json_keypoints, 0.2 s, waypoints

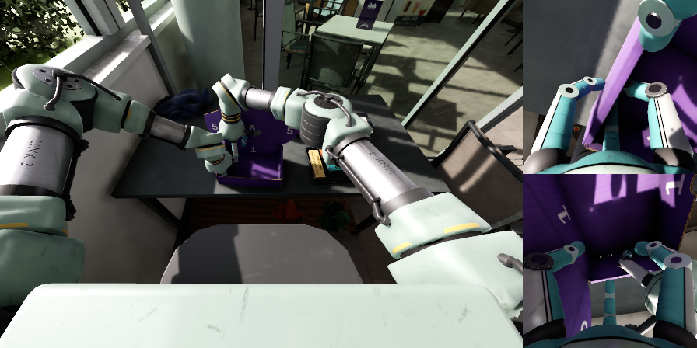R 571 110 897, 1 8 -100, -69 72 5, 80, tips 0 -48 146, 42 24 146, -42 24 146. L 525 159 831, 34 6 -94, 75 -61 24, 10, tips 0 18 145, 13 -9 146, -5 3 145. Base. Camera 99 2 1401, 58 0 -82, 0 -100 0
{"right": {"points": [569.5, 100.4, 1016.7, 605.4, 73.9, 894.5, 536.4, 146.6, 899.7], "thumb": [0.0, -48.2, 146.2], "index": [41.6, 24.3, 146.4], "middle": [-41.8, 24.1, 146.5]}, "left": {"points": [484.4, 151.6, 943.4, 536.5, 149.5, 834.3, 513.9, 167.8, 827.2], "thumb": [0.0, 17.6, 145.4], "index": [13.1, -8.8, 146.1], "middle": [-4.6, 3.0, 144.9]}, "base": [0.0, 0.0, 0.000]}

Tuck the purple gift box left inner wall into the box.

{"right": {"points": [569.4, 100.3, 1009.0, 605.4, 73.5, 886.7, 535.9, 146.6, 892.0], "thumb": [0.0, -48.5, 146.1], "index": [42.0, 24.7, 146.3], "middle": [-42.1, 23.9, 146.5]}, "left": {"points": [481.8, 151.8, 939.5, 531.3, 153.0, 829.8, 516.2, 165.3, 824.9], "thumb": [0.0, 11.0, 142.4], "index": [1.6, -0.2, 139.6], "middle": [6.9, 4.5, 138.4]}}
